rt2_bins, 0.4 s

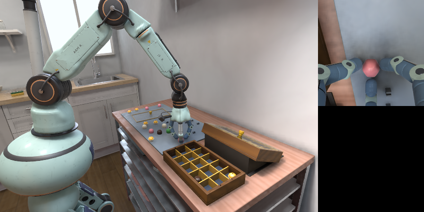R 430 -207 29, -1 0 -100, 58 82 0, 30, tips 0 -23 146, 20 11 146, -20 12 147. Base. Camera 28 -789 425, 44 84 -32, 87 -48 -8

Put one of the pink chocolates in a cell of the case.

0 128 128 128 128 128 128 248 128 133 128 123 126 128 134 125 128 128 128 128
